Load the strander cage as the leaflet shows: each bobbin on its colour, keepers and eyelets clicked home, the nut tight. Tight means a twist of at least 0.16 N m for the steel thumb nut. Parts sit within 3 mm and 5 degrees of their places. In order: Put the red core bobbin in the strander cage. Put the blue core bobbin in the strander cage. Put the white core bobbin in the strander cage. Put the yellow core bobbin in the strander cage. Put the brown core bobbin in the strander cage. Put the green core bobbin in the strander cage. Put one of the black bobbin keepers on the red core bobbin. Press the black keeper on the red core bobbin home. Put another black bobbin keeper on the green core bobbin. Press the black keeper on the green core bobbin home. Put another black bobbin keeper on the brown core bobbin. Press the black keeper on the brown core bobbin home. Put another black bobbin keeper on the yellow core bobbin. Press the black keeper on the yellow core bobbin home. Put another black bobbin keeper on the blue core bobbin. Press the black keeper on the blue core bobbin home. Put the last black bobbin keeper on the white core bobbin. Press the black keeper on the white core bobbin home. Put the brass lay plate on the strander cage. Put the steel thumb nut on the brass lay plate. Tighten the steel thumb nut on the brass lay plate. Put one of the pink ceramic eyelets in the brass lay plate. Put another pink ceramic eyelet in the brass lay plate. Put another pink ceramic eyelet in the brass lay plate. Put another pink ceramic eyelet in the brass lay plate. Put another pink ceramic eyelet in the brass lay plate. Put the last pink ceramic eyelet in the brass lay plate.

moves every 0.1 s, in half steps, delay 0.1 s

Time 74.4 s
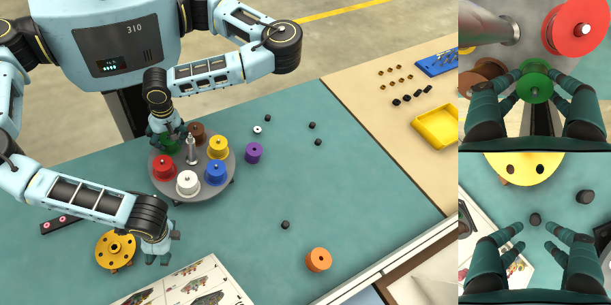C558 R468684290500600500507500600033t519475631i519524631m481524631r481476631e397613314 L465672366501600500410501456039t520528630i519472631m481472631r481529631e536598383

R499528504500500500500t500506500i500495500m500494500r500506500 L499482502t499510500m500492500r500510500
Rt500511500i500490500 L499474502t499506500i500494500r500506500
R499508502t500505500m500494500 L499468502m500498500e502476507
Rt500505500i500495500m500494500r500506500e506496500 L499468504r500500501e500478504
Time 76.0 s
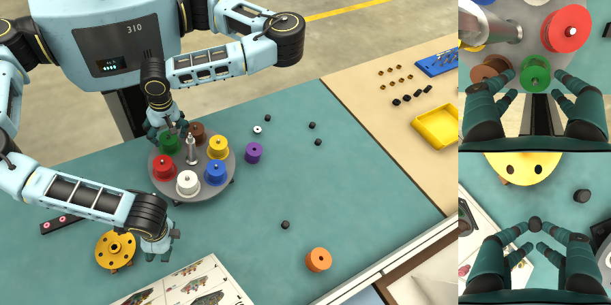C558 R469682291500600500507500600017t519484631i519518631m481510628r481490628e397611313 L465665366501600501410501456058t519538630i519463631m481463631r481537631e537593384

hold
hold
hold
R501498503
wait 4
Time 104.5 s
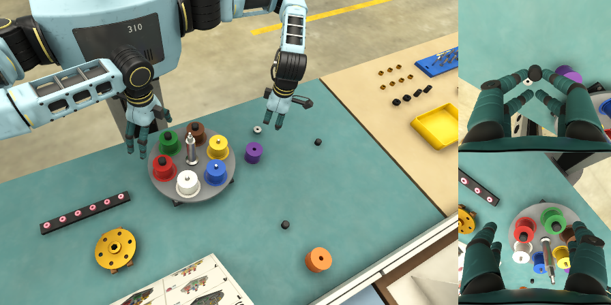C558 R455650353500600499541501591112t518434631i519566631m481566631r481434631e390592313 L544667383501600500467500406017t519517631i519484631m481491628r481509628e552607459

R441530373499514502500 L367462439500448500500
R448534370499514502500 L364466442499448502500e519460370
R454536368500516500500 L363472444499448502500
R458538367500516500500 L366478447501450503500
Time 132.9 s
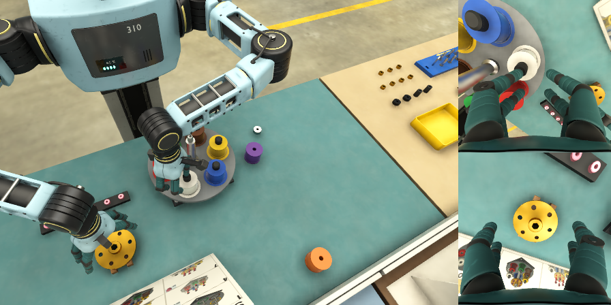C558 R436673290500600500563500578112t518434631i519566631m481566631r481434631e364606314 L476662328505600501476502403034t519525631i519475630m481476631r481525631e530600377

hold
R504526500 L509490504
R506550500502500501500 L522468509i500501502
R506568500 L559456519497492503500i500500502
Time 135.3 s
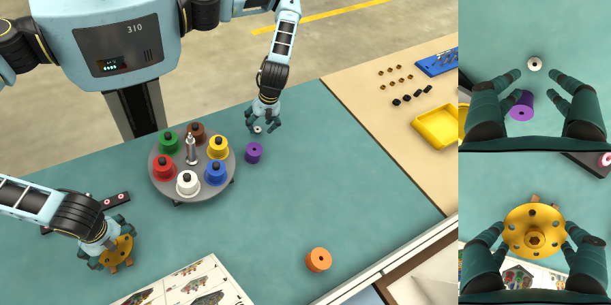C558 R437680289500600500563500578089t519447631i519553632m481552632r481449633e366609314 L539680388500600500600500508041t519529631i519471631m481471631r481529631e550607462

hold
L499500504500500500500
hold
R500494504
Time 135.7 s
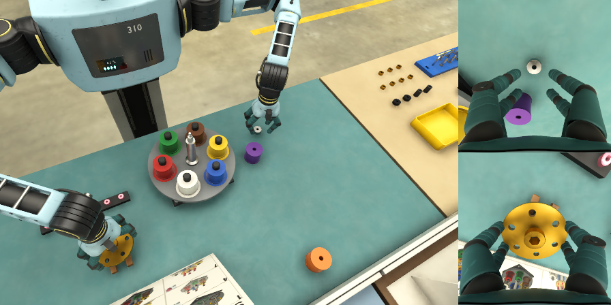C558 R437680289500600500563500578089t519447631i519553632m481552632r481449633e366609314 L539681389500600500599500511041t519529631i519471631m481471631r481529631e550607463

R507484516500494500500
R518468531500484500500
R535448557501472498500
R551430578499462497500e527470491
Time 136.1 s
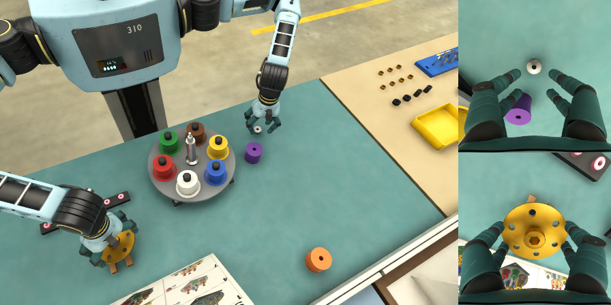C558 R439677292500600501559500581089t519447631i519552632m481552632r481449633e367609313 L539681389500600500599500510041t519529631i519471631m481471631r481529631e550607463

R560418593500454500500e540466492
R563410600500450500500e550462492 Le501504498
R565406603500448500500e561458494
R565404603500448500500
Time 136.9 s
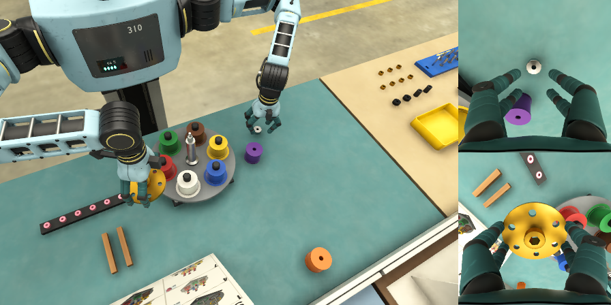C558 R459650322500600499510501600089t519447631i519553632m481552632r481449633e382597312 L539681389500600500599500510041t519529631i519471631m481471631r481529631e550607463

R576428612503448499500
R582444614501448498500i501462498m501463498r501536498
R584464615501450498500i501462498m501463498r501536498
R581482610501454498500i501462498m501463498r501536498
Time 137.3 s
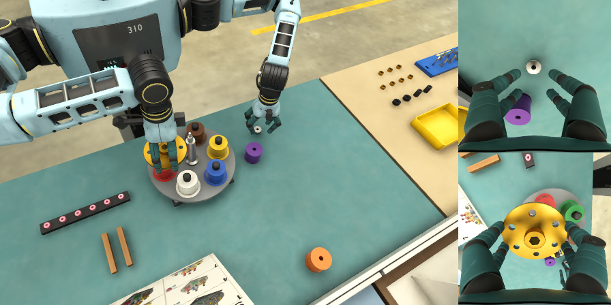C558 R472639339500600500481500598089t519447631i519552632m481552632r481449633e398591315 L539681389500600500599500510041t519529631i519471631m481471631r481529631e550607463

R566498589501466498500i501462498m501463498r501536498
R547508566i501462498m501463498r501536498
R526510538t498525501i501462498m501463498r501536498
Ri502462498m502463498r502536498
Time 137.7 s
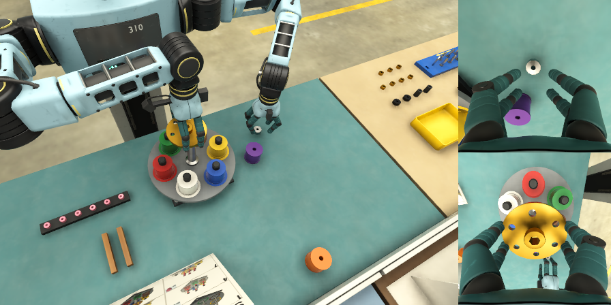C558 R483639353500600500464500593089t519447631i519552632m481552632r481449633e413590320 L539681389500600500599500510041t519529631i519471631m481471631r481529631e550607462

Ri502462498m502463498r502536498
Rt499526500i502462498m502463498r502536498
Ri502462498m502463498r502536498
Ri502462498m502463498r502536498
Ri502462498m502463498r502536498
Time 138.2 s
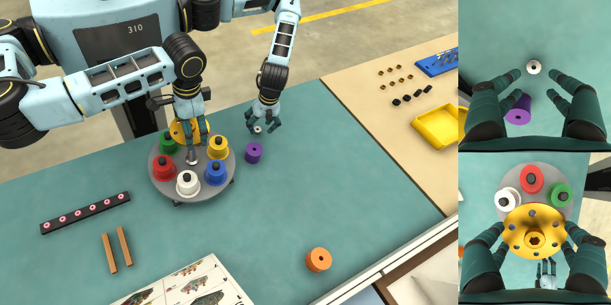C558 R484640354500600500463500593089t519447632i519552632m481552632r481449633e415591321 L539681389500600500599500510041t519529631i519471631m481471631r481529631e550607462

Ri502462498m502463498r502535498
R494494500i502462498m502463498r502535498
Ri502462498m502463498r502535498
Ri502462498m502463498r502535498
Ri502462498m502463498r502535498
Ri502462498m502463498r502535498
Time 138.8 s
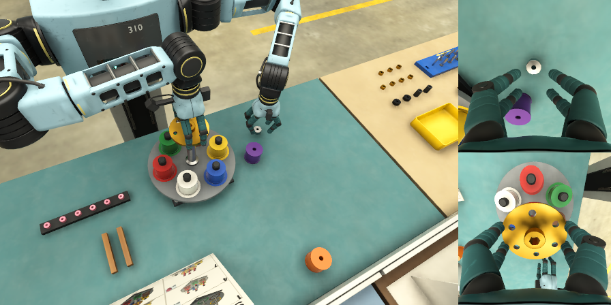C558 R484640354500600500463500593089t519447632i519552632m481552632r481449633e414591321 L539681389500600500599500510041t519529631i519471631m481471631r481529631e550607463

Ri502462498m502463498r502535498
Ri502462498m502463498r502535498
Ri502462498m502463498r502535498
R496502500i502462498m502463498r502535498
R497514503499498502500i502462498m502463498r502535498
R497524503i502462498m502463498r502535498
R497530503i502462498m502463498r502535498
R497530501i502462498m502463498r502535498
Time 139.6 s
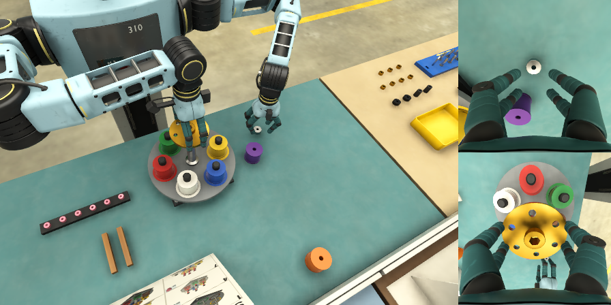C558 R484643354499600500463500593089t519447632i519552632m481552632r481449633e415591321 L539681389500600500599500510041t519529631i519471631m481471631r481529631e550607463

R496526500i502462498m502463498r502535498
R496522500i502462498m502463498r502535498
R496522500i502462498m502463498r502535498
R497522501i502462498m502463498r502535498
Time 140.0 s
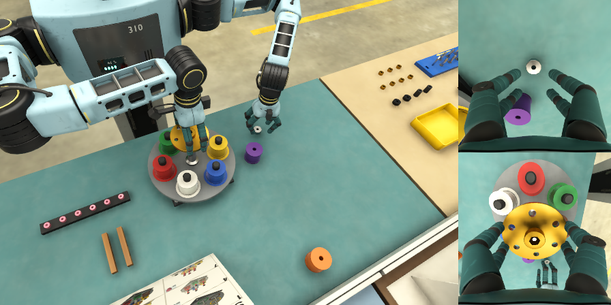C558 R484648354499600500462500593089t519447632i519552632m481552632r481449633e415594321 L539681389500600500599500510041t519529631i519471631m481471631r481529631e550607463

R497520501i502462498m502463498r502535498
R497516503i502462498m502463498r502535498
R497512503i502462498m502463498r502535498
R497508501i502462498m502463498r502535498
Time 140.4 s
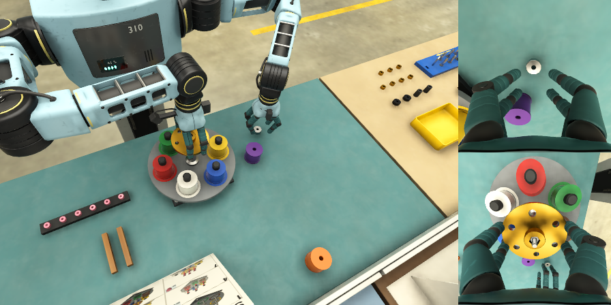C558 R484652354499600500462500593089t519447632i519552632m481552632r481449633e415595321 L539681389500600500599500510041t519529631i519471631m481471631r481529631e550607463

Ri502462498m502463498r502535498
Ri502462498m502463498r502535498
Ri502462498m502463498r502535498
Ri502462498m502463498r502535498
Ri502462498m502463498r502535498
Ri502462498m502463498r502535498
R496504500t499513501i501481501m501481501r501518501 L496506499
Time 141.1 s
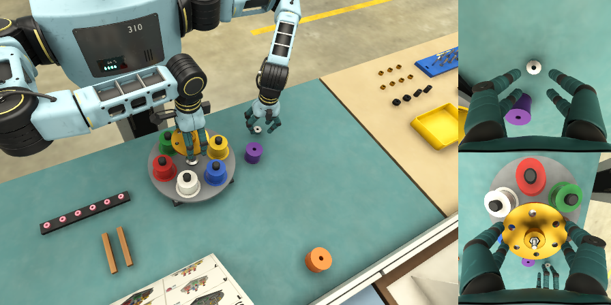C558 R484652354499600500462500593089t519447632i519552632m481552632r481449633e415596321 L539681389500600500599500510041t519529631i519471631m481471631r481529631e550607462

Rt500501500i500500501m500501500r500499500 L497522497
R497502501t500498500i500502500m500502500r500498500 L495536496
Rt500496500i500504500m500504500r500496500 L495544496
R497496501t500491500i500508500m500508500r500491500 L496540499
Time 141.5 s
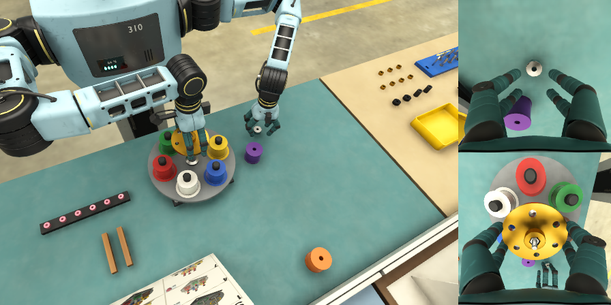C558 R484652354499600500462500593094t519445631i519555632m481555632r481446632e415596320 L539685388500600500599500510041t519529631i519471631m481471631r481529631e551608461

R495488502t500491500i500510499m500509500r500490499 L497532501
R495480502t500494500i500506499m500506499r500493499 L497520501t500488500i500513500m500512500r500488500
R495476502 L497512501
R497476501 Lt500489500m500512500r500488500
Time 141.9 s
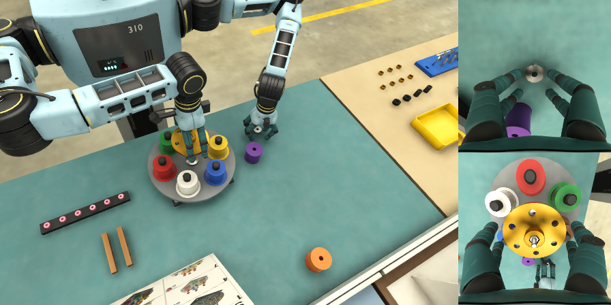C558 R483651354499600500462500593112t519436631i519564632m481563632r481437632e415595321 L539690388500600500599500510030t519523631i519477632m481476631r481524632e552608459

R497478501 Lt500498499i500505498m500504499r500495498
R497484501 Lt500495497i500511495m500507496r500492496
R497490501 L497498501t500490496i500517493m500512494r500488494
L497490501
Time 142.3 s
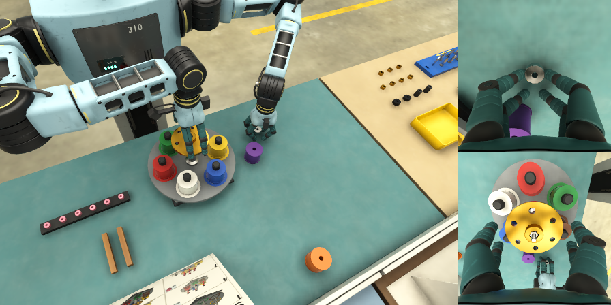C558 R483648354499600500462500593112t519436631i519564631m481564631r481437632e415594321 L539690388500600500599500510024t519520631i519480631m481486629r481513629e552608459

L497478501t500489497i500517494m500508497r500492497
R497498501 L497464501m500503499
L497450501
L497452501
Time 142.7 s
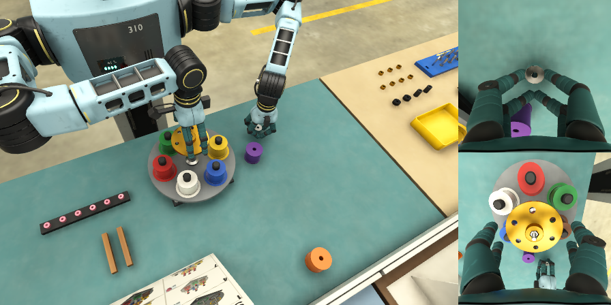C558 R484647354499600500462500593112t519436631i519564631m481564631r481437632e415594321 L539687388500600500599500511024t519520630i519480631m481493626r481506626e551608460

L497466501
hold
hold
hold
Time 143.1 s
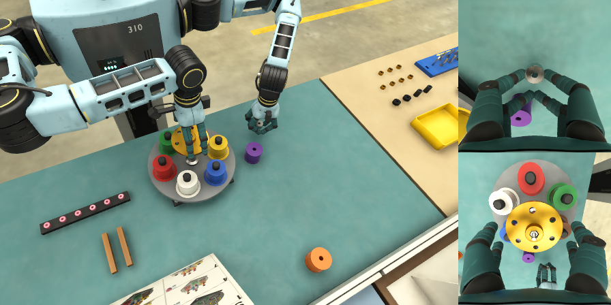C558 R484647354499600500462500593112t519436631i519564631m481564631r481437632e415594321 L539682388500600500599500510024t519520631i519480631m481493626r481506626e551607461

hold
hold
hold
L494498500
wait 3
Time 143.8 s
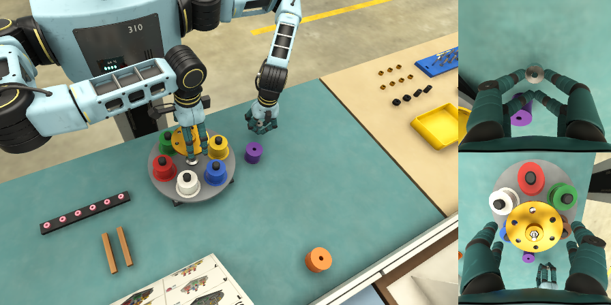C558 R484647354499600500462500593112t519436631i519564631m481564631r481437632e415594321 L538682388500600500599500510024t519520631i519480631m481493626r481506626e551607461

hold
R480492492 L490482494
R460488482 L480466486
R428482465 L462442470
R403484451 L444426456
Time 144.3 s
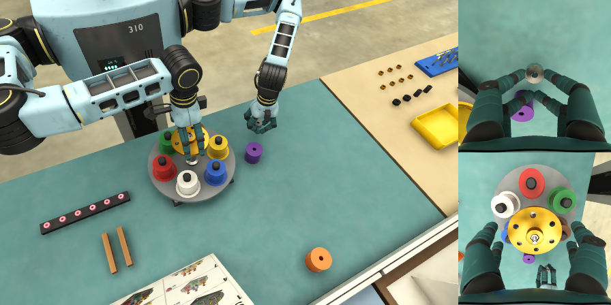C558 R480646353500600500462500593112t519436631i519564631m481564631r481437632e413593320 L537679387500600500599500510024t519520631i519480631m481493626r481506626e551607460

R386498440 L432412445
R379520435 L423408439
R382544434 L420408436e523472399
R386560435 L418410435e519464387
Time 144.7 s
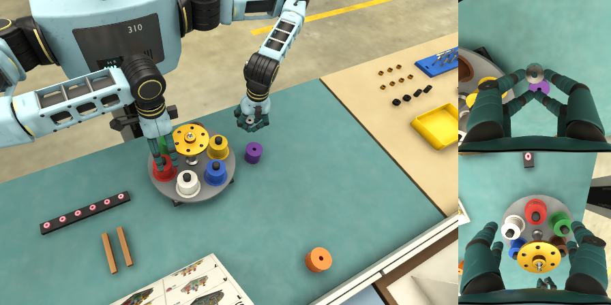C558 R463647343500600500462500593112t519436631i519564631m481564631r481437632e395594314 L527665378501600500599500510023t519520631i519480631m481493626r481506626e555606451

R391570439 L414412434e511452380
R398570447 L411416432499500502500
R416560458 L406420433
R436544470500500500500 L403424431
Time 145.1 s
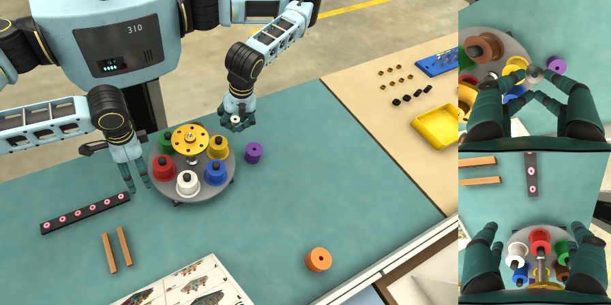C558 R447657333500600500462500593112t519436631i519564631m481564631r481437632e375600312 L513652367500600500599500511023t519520631i519480631m481493626r481506626e557600432

R462526483 L400430432
L397436433
L397444435
R497502501 L401454441
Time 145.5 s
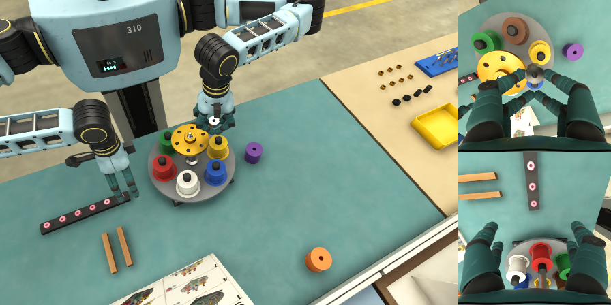C558 R441662330500600500462500593112t519436631i519564631m481564631r481437632e366603314 L498640356500600500599500511023t519520631i519480631m481493626r481506626e553592412

L418470452
L438486467497500501500
L464496482
L483500493
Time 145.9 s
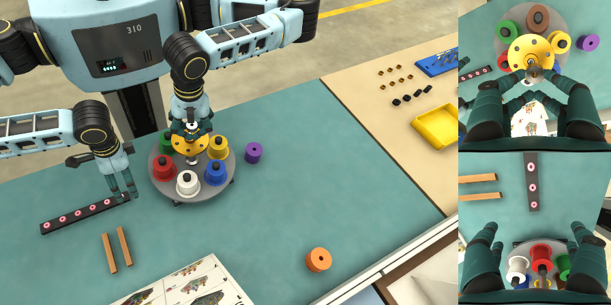C558 R440662330500600500462500593112t519436631i519564631m481564631r481437632e366603314 L485636348500600500599500511023t519520631i519480631m481493626r481506626e545587397

hold
hold
hold
hold
hold
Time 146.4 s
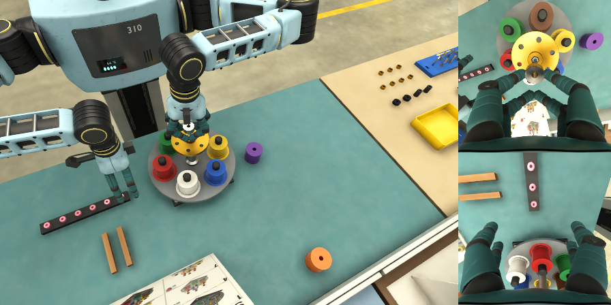C558 R440662330500600500462500593112t519436631i519564631m481564631r481437632e366603314 L484636347500600499599500511023t519520631i519480631m481493626r481506626e544587395

hold
R501498503 L501498503
hold
hold
R501500503 L501500503
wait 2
L499510508
L499520514499500497500
L499526514e503502503
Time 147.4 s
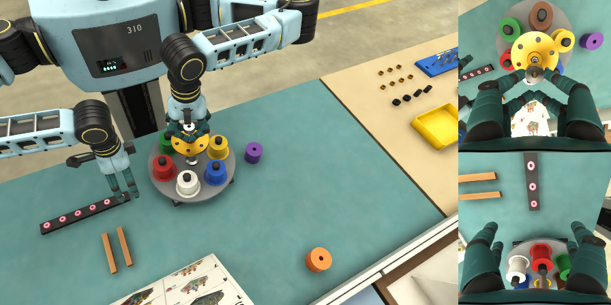C558 R441662330500600500462500593112t519436631i519564631m481564631r481437632e366603313 L484637348500600499599500511023t519520631i519480631m481493626r481506626e544587395

L498526510
L500522506
L499518504
L499516502
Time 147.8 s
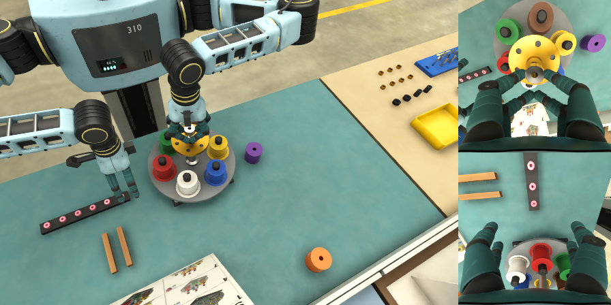C558 R441662330500600500462500593112t519436631i519564631m481564631r481437632e366603313 L484641349501600499599499511023t519520631i519480631m481493626r481506626e544588396

L499514502
L499512504
L499508504
L499504502
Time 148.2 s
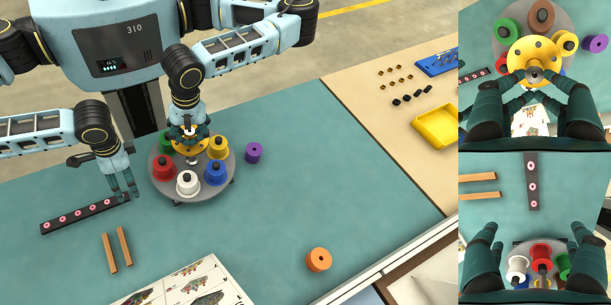C558 R441662330500600500462500593112t519436631i519564631m481564631r481437632e366603313 L484643349501600499599499511023t519520631i519480631m481493626r481506626e545589395

hold
hold
L492500503500548500500
L483500504500594500500
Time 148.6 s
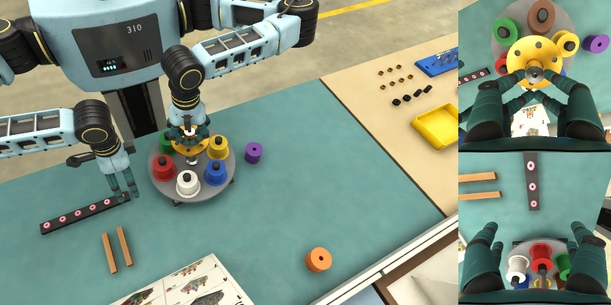C558 R441662330500600500462500593112t519436631i519564631m481564631r481437632e366603313 L484644349501600499600499509023t519520631i519480631m481493626r481506626e545589395

L480502507500632500500
L478502511500646500500
L481500516500652500500
L483500521500654500500
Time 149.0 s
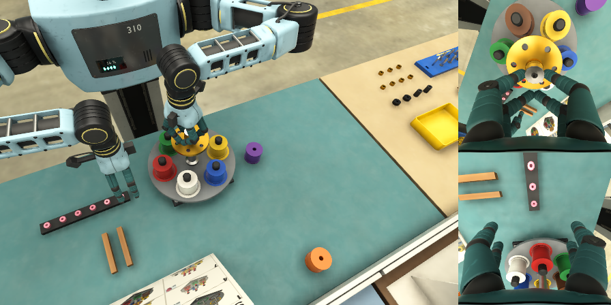C558 R441662330500600500462500593112t519436631i519564631m481564631r481437632e366603313 L481644350500600499583499444023t519520631i519480631m481493626r481506626e544591394

L487500523500654500500e503514499
L492500527500654500500e507510505
L498500527500654500500
L502500527500656500500
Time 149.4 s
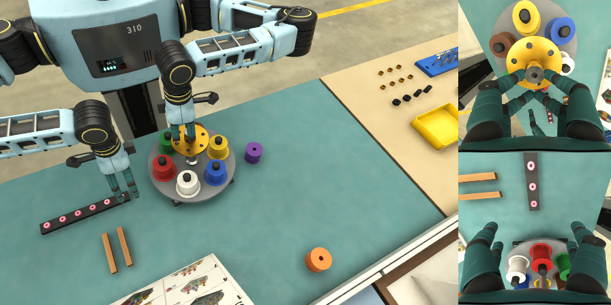C558 R441662330500600500462500593112t519436631i519564631m481564631r481437632e366603313 L479644353499600499512499401023t519520631i519480631m481493626r481506626e544594393

L509500525500656500500
L512500524499654502500
L518502520500654500500
L519502516500654500500
